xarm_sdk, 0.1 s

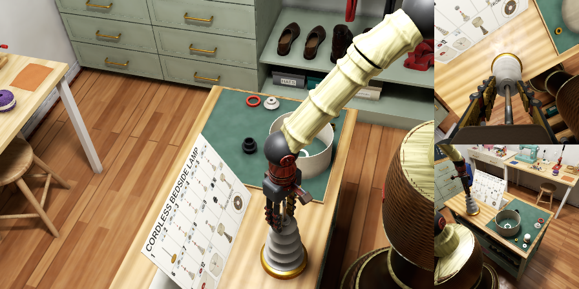R 480 242 227, -1 0 -100, -59 -81 0, 47. Base. Camera 385 994 1383, 21 -63 -75, -97 -21 -9
arm.set_servo_cartesian([480.1, 242.2, 227.3, 179.7, 0.4, -36.2])
arm.set_gripper_position(303)
base.move(0.0, 0.0, 0.0)

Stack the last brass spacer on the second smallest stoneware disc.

arm.set_servo_cartesian([482.8, 240.4, 229.7, 179.7, 0.5, -36.3])
base.move(-0.1, 0.0, 0.0)
